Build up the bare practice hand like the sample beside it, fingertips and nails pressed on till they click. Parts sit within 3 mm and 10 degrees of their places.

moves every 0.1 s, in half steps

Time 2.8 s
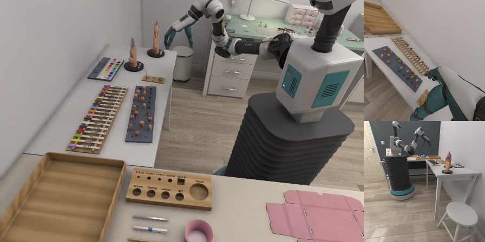C542 R505612509500600500402500478096t515488623i521606624m504606625r487607622l472604602e569625547

R502496497
B499498502
B497493506
B495486513
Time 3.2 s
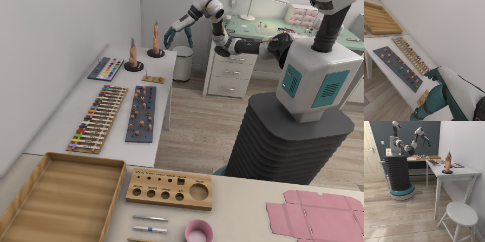C542 R504612508500600500403500477096t515488623i521606624m504606625r487607622l472604602e569624548

B492478519
B490471525
B488466530
B487462534
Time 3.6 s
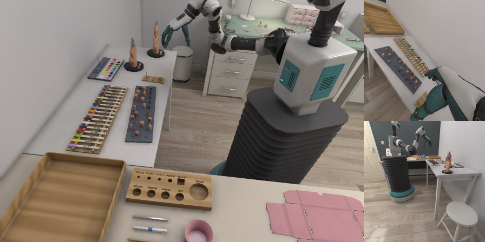C542 R501612512500600500405500470096t515488623i521606624m504606625r487607622l472604602e564624555

B486459536
B485456538
B485456539
R501496498 B485456539
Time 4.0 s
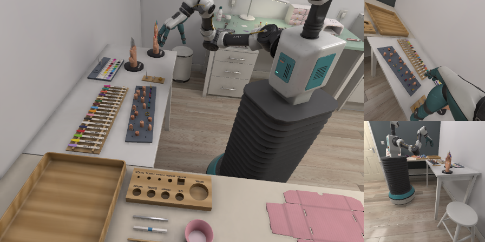C542 R496612515500600500409500460096t515488623i521606624m504606625r487607622l472604602e553624564

B486458538
B487461535
B488466530
B490472525
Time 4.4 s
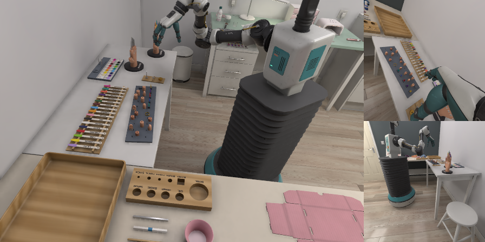C542 R491612518500600500413500451096t515488623i521606624m504606625r487607622l472604602e543625572

B492478520
B494485514
B497492507
hold
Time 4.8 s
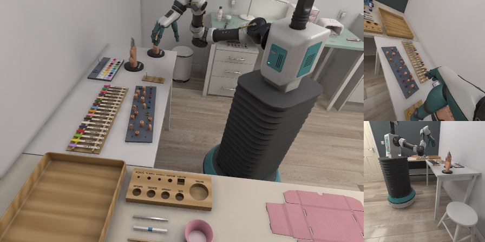C542 R490612519500600500415500448096t515488623i521606624m504606625r487607622l472604602e538625574

hold
hold
hold
hold
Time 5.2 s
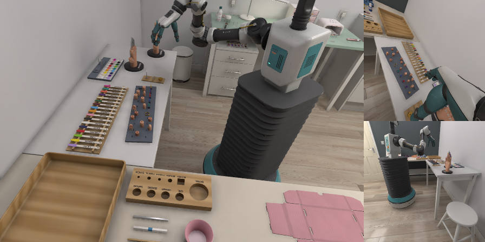C542 R489612518500600500415500448096t515488623i521606624m504606625r487607622l472604602e538625575

hold
hold
hold
hold
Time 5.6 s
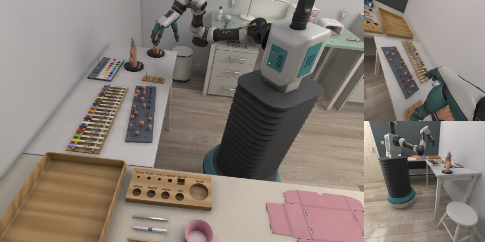C542 R489612518500600500415500448096t515488623i521606624m504606625r487607622l472604602e538624575

Ri499500500m500491500r500498500
Ri497500500m500470494r500475500l501490505
Ri495500500m501448474r501445484l504460505
Ri495500500m502450454r502441458l507438483
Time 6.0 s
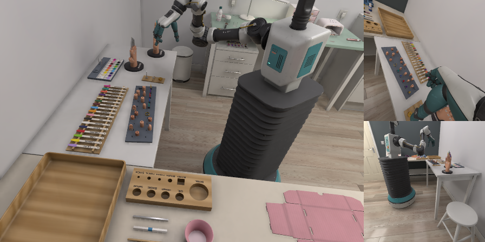C542 R489612518500600500415500448086t515488623i518605624m504573617r488577620l473589609e538624575

Rm502471458r502463446l506449456
Rr501488463l503477457
Rl500498474
Rm500499497r500501497l500500494
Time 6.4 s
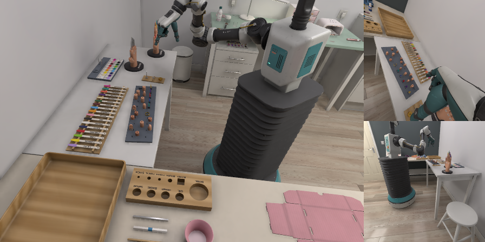C542 R489612518500600500415500448072t515488623i515605624m506544575r490540567l478539562e538624575

Rr501500498l501500498
Rm500500499l501500498
Rr500500499
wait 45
R492496497t500510502i500484502
